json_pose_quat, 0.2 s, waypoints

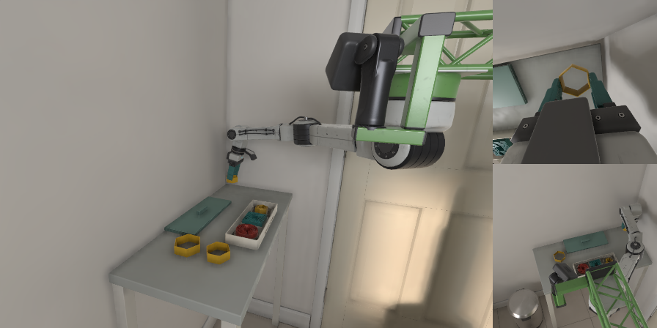R 928 -435 73, 21 -1 -98, -1 -100 1, 54. Camera 509 640 434, 30 -92 -25, -95 -32 4
{"arm": {"position": [0.928, -0.435, 0.073], "rotation": [0.004, 0.994, -0.003, 0.106], "gripper": 0.054}}

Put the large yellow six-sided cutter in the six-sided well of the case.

{"arm": {"position": [0.914, -0.421, 0.086], "rotation": [0.003, 0.995, 0.010, 0.103], "gripper": 0.052}}
